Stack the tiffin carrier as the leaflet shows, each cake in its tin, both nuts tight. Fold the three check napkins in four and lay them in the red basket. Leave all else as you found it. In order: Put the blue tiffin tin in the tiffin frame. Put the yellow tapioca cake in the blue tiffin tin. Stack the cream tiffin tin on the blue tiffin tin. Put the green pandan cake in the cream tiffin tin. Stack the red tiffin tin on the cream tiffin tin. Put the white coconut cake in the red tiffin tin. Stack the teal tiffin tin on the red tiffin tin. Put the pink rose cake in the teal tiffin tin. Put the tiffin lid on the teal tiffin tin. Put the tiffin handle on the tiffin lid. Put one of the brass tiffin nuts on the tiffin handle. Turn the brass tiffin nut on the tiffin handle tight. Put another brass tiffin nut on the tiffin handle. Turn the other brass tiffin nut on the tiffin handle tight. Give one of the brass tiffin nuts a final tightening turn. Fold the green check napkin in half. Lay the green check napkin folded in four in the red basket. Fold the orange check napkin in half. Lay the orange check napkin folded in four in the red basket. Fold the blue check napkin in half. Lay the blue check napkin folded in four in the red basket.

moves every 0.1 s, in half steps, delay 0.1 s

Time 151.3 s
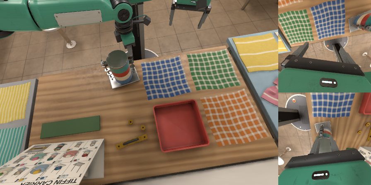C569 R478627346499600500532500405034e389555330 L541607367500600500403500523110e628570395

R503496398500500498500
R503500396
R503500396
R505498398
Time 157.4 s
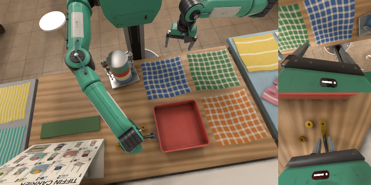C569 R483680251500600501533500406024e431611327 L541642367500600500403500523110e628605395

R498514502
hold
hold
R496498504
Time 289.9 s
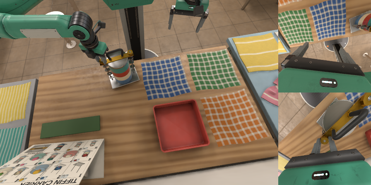C569 R442636345500600500591500458028e350578352 L541612366500600500403500523110e628575395

R500498502500604500500e500504500
R500498502500606500500
R502498502500606500500
R502498502500606500500e502502498
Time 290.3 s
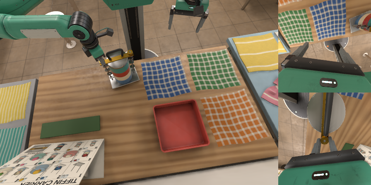C569 R442636345500600500538500408027e349579352 L541612366500600500403500523110e628575395

R502498502500604500500
R502498502500604500500
R502498500502604500500
R502498500500592500500
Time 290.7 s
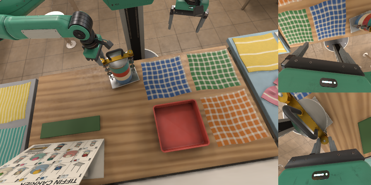C569 R442636345500600500465500406027e350580352 L541612366500600500403500523110e628575395

R500498500500556500500
R500498502500520500500
hold
hold
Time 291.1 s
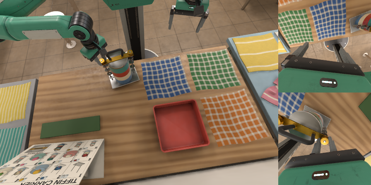C569 R442636345500600500443500418027e350581352 L541612366500600500403500523110e628575395

R498498502500498500508
hold
R500498502500500500500
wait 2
R498500502
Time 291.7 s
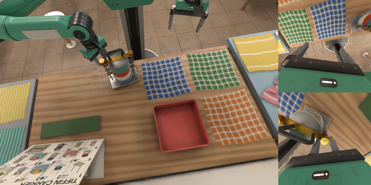C569 R442636345500600500443500418035e350581352 L541612366500600500403500523110e628575395

R498500504500488500500e498494500
R498500504500450500500
R498498502498414500500
R500498502498396498500
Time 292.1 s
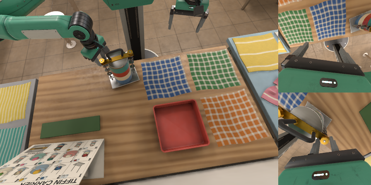C569 R442637345500600500472500404035e349580352 L541612366500600500403500523110e628575395

R500498502500396498500e500494500
R500498502500396500500
R500498502500394500500
R500500502500394500500e500494498
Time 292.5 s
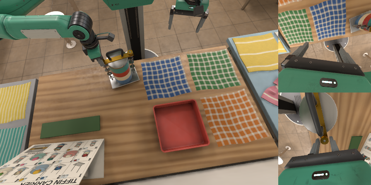C569 R442636345500600500546500411035e349579352 L541612366500600500403500523110e628575395

R500500502500396500500
R500498502498396500500
R498498502498406500500
R498498502500444500500
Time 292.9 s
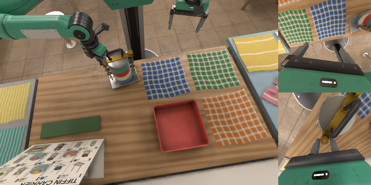C569 R442637345500600500593500463035e349578352 L541612366500600500403500523110e628575395

R500498502500480500500
hold
hold
R500498502500500500496
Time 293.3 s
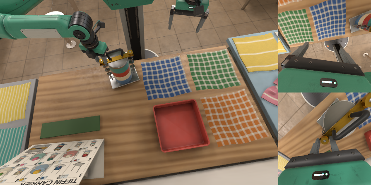C569 R442636345500600500596500471035e350578352 L541612366500600500403500523110e628575395

hold
R498498502500500500496
hold
R498500502500514500496
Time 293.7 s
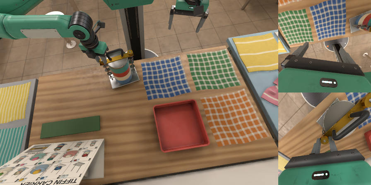C569 R442636345500600500596500472028e349578352 L541612366500600500403500523110e628575395

R498500502500550500500e498498500
R498500502500586500496
R498500502500602500500
R500500502500606500500e498506500
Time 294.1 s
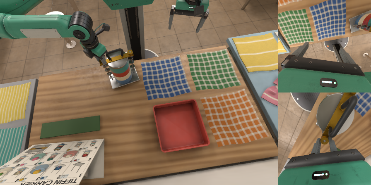C569 R442636345500600500570500428028e349579352 L541612366500600500403500523110e628575395

R500498502502604500500
R500498502502606500500
R500498502500606500500e504500498
R500498502500606502500
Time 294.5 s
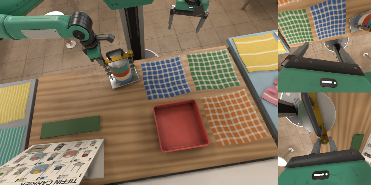C569 R442636345501600500502500400028e349580353 L541612366500600500403500523110e628575395

R500498502500606502500
R500498502500592500500
R500498502500554500500
R500498502500520500500
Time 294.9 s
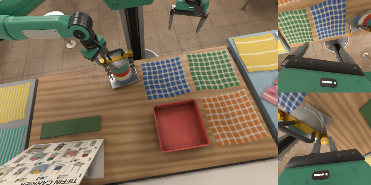C569 R442637345500600500444500417028e349581353 L541612366500600500403500523110e628575395

hold
hold
R500498502500500500515
R500498502500500500507
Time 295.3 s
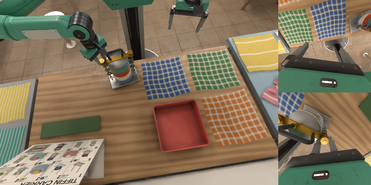C569 R442636345500600500443500418039e350581352 L541612366500600500403500523110e628575395

hold
hold
R498500502500486500500
R498500502500450500500
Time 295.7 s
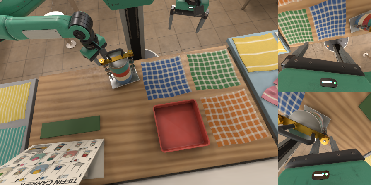C569 R442636345500600500446500416035e349581352 L541612366500600500403500523110e628575395

R500498502500414498500e498492500
R500498502498398498500
R500498502498396500500
R500498502500394500500
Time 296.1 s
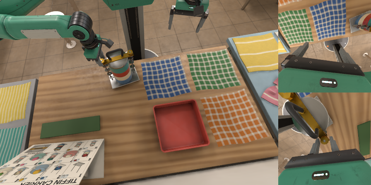C569 R442637345500600500509500400035e349580353 L541612366500600500403500523110e628575395

R500498502500394500500e500492498
R500498502500396498500
R500498502500396500500
R498500502500394500500
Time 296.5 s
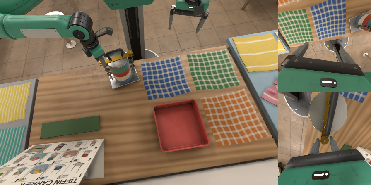C569 R442636345500600500575500434035e349579352 L541612366500600500403500523110e628575395

R500500502498408500500e500494498
R500498502500446500500
R500498502500480500500
hold
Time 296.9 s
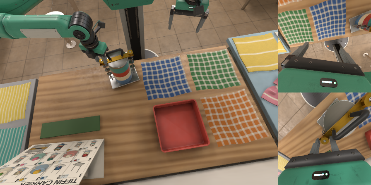C569 R442636345500600500596500472035e350578352 L541612366500600500403500523110e628575395

hold
R500498502500502500496
hold
R500498502500500500496
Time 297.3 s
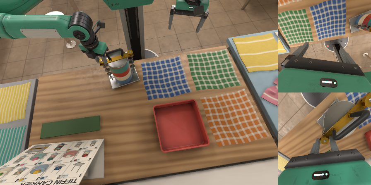C569 R442637345500600500596500471030e350578352 L541612366500600500403500523110e628575395

R498498502500500500496
R498498502500500500495
hold
R498498502500512500500
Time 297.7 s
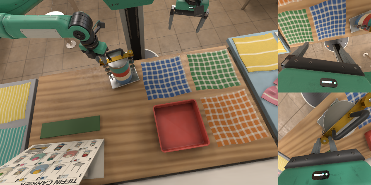C569 R442637345500600500596500471028e349578352 L541612366500600500403500523110e628575395

R498498502500550500496
R498498502500586500500
R500498502500602500500e504500498
R500498502500596502500
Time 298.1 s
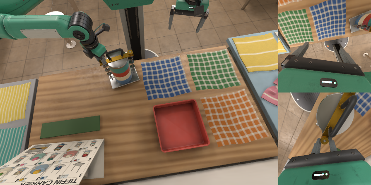C569 R442637345501600500563500422028e349578353 L541612367500600500403500523110e628575395

R500498502500570502500
R500498502500548500500
R500498502500536500500
R500498502500536500500
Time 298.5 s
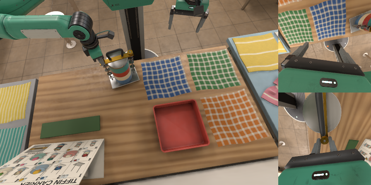C569 R442637345500600500535500406028e349579352 L541612366500600500403500523110e628575395

R500498502500534500500
R500498502500542500500
R500498502500568500500
R500498502500592500500e500502500
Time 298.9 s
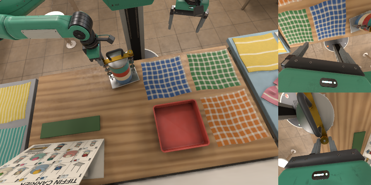C569 R442637345500600500501500400028e349580352 L541612366500600500403500523110e628575395

R500498502500604500500
R500498502500592500500
R500498502500556500500
hold
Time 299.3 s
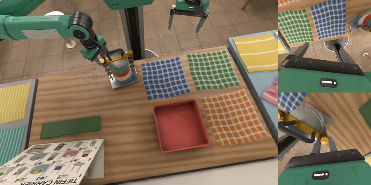C569 R442637345500600500443500418028e349581353 L541612366500600500403500523110e628575395

hold
R500498500500500500515
R500498500500500500507
hold
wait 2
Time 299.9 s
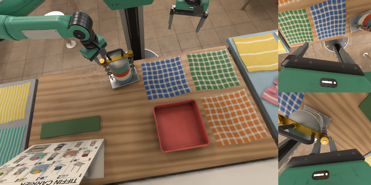C569 R442637345500600500443500418028e349581353 L541612367500600500403500523110e628575395

hold
hold
hold
R500498502500498500500
R500498502500470500500
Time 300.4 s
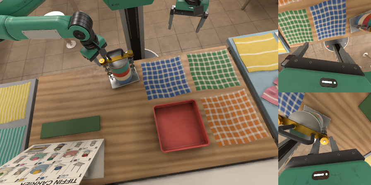C569 R442636345500600500443500418035e349581352 L541612366500600500403500523110e628575395

R500498502500430500500e500494498
R500498502500402500500
R500498502500396500500
R500498502500396498500e498492500
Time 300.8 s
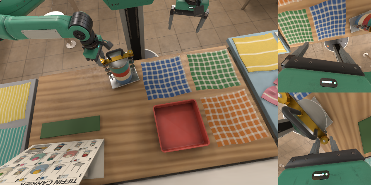C569 R442636345500600500500500400035e350580352 L541612366500600500403500523110e628575395

R500498502500396498500
R498498502498394498500
R498500502498394500500
R500500502500394500500e500496498
